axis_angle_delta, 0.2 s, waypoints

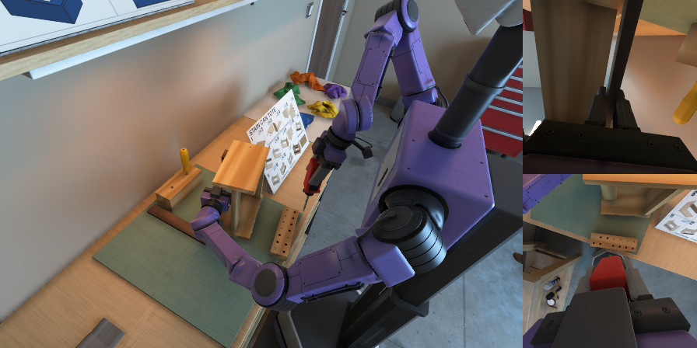R 296 45 338, 23 12 -97, 47 -88 0, 46. L 596 41 145, 25 -97 0, 97 25 0, 16. Base. Camera 218 633 874, 27 -66 -70, -89 -45 9

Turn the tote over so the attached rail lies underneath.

right position: -0.1 0.0 0.1; rotation: -0.35 0.13 -0.93 0.7; gripper: 3.6
left position: -0.2 0.0 -0.4; rotation: 1.00 0.05 0.07 0.2; gripper: 0.0
base: 0.0 0.0 0.0
